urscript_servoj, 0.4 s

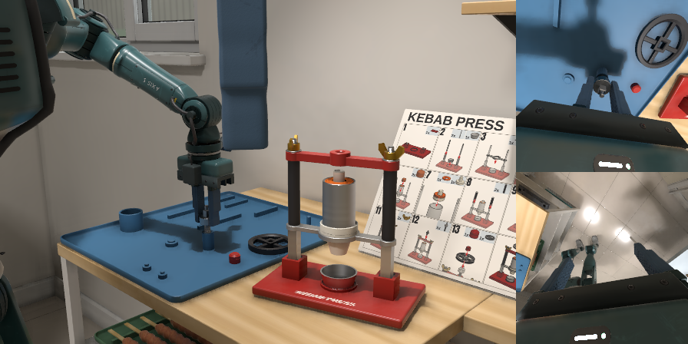R joints -19 122 32 112 -58 87 -145, 378 -325 383, 0 0 -100, 0 -100 0, 110. L joints 62 91 -93 115 -104 61 76, 303 435 69, 0 0 -100, 74 -67 0, 29. Torso joints 479. Base. Camera 376 -652 425, 3 97 -24, 100 -3 -2
servoj([-0.3298, 2.1371, 0.5635, 1.9489, -1.0143, 1.5250, -2.5234]) # right
rq_move(0) # right
servoj([1.0749, 1.5870, -1.6289, 2.0101, -1.8220, 1.0703, 1.3196]) # left
rq_move(188) # left
set_torso([0.479])
set_base([0.000, 0.000, 0.0000])

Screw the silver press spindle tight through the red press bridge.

servoj([1.1569, 1.6729, -1.4941, 2.1031, -1.7137, 1.2632, 1.2914]) # left
rq_move(212) # left
set_base([0.000, 0.000, -0.0001])
